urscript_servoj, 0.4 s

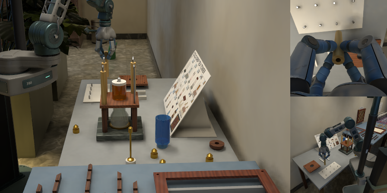R joints -28 -58 23 104 0 53 11, 237 465 916, 0 1 -100, 26 96 1, 15, tips 0 -18 156, 17 0 156, 0 16 156, -17 0 156. Torso joints 583. Base. Camera 1479 -1173 1459, -49 80 -35, 85 52 0
servoj([-0.4878, -1.0044, 0.4046, 1.8138, -0.0008, 0.9169, 0.1902])
rq_move(231)
set_thumb([0.000, -0.018, 0.156])
set_index([0.017, 0.000, 0.156])
set_middle([0.000, 0.016, 0.156])
set_ring([-0.017, 0.000, 0.156])
set_torso([0.583])
set_base([0.000, 0.000, 0.0000])

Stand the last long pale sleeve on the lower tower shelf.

servoj([-0.3367, -0.9881, 0.2369, 1.8803, 0.0000, 1.0234, 0.0216])
rq_move(255)
set_thumb([0.000, -0.008, 0.151])
set_index([0.002, 0.000, 0.148])
set_middle([0.000, 0.001, 0.148])
set_ring([-0.003, 0.000, 0.148])
set_base([0.000, 0.000, 0.0002])
